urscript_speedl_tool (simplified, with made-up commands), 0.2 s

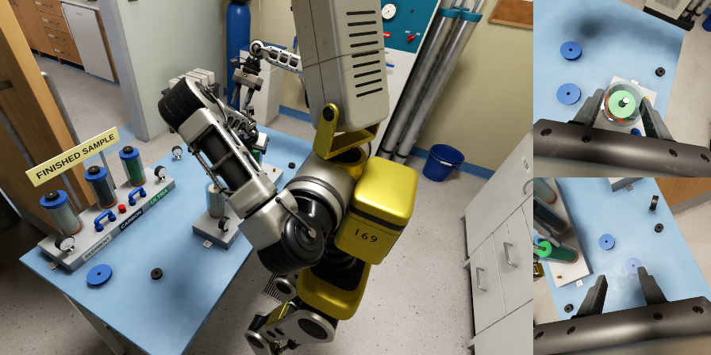R -67 493 990, -29 88 -36, -78 0 62, 48. L 5 565 798, 18 79 59, 95 0 -30, 57. Base. Camera 717, 5 66 75, 100 -8 0

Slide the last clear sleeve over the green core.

right: speedl(in_tool([0.000, 0.000, 0.000, 0.00, 0.00, 0.00]), a=5)
right: rq_move(143)
left: speedl(in_tool([-0.015, -0.001, 0.019, 0.00, 0.00, 0.00]), a=5)
left: rq_move(137)
set_base([0.000, 0.000, 0.00])
